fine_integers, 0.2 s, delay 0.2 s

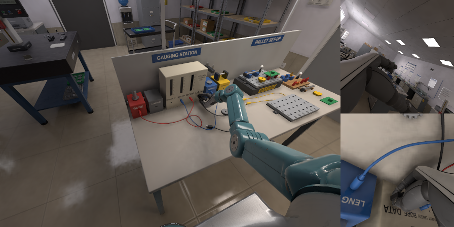R 660 -451 53, 99 10 -12, -15 40 -90, 0, tips 8 41 122, 17 59 125, 7 45 63. L 139 416 634, 99 12 -4, 10 -92 -37, 96, tips 15 12 123, 21 -106 124, 4 -106 125. Base. Head -22 45. Camera 131 -31 543, 66 -27 -70, -38 -93 0
65968,-45116,5259,-10260,14249,-7760,0,769,4150,12248,1664,5878,12513,682,4507,6261,13924,41606,63378,-20302,2646,-19043,9600,1513,1195,12310,2122,-10563,12425,409,-10616,12531,0,0,0,-3882,7840

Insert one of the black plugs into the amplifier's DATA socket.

65892,-45107,5246,-10261,14249,-7760,1,1966,7709,10276,2374,2136,10242,678,4494,6290,14232,41679,63324,-20329,2646,-19023,9600,1512,1192,12311,2122,-10561,12426,409,-10614,12531,4,4,5,-3879,7840
